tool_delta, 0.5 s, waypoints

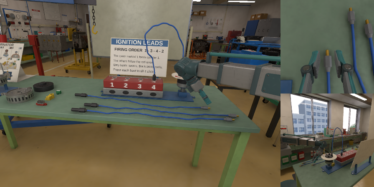R 365 333 746, 64 77 -6, -9 0 -100, 28. Base. Camera 389, 1 38 92, 100 -3 0

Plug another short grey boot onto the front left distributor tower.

R473500524500500499500
